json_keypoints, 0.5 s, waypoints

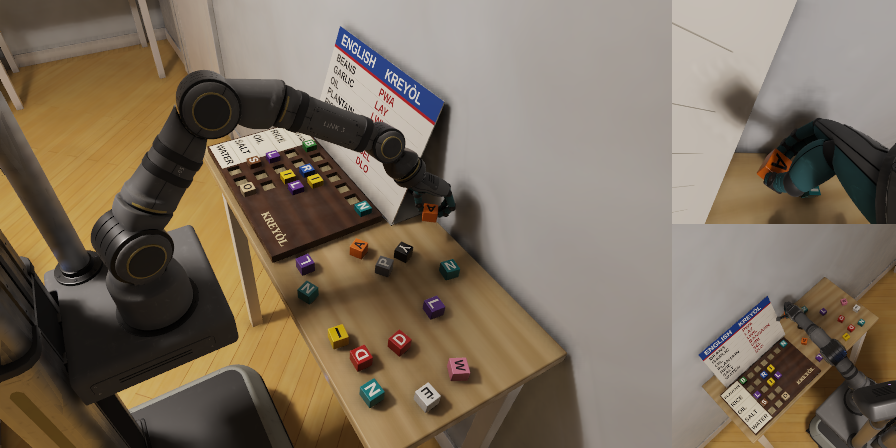R 626 -70 85, 12 12 -99, 78 -63 1, 26, tips 13 20 104, 18 58 105, 3 59 105. Base. Camera 102 -632 755, 34 64 -69, 88 -47 0
{"arm": {"points": [612.2, -85.2, 202.8, 608.5, -56.0, 84.3, 643.9, -84.6, 84.8], "thumb": [12.8, 20.1, 104.4], "index": [17.7, 57.8, 105.4], "middle": [3.5, 58.7, 105.3]}, "base": [0.0, 0.0, 0.000]}

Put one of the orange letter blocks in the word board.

{"arm": {"points": [595.0, -65.2, 290.6, 591.6, -45.9, 171.2, 622.4, -49.7, 173.7], "thumb": [13.7, 32.1, 101.3], "index": [17.0, 49.6, 103.1], "middle": [3.6, 56.0, 104.4]}, "base": [0.0, -0.1, 0.000]}
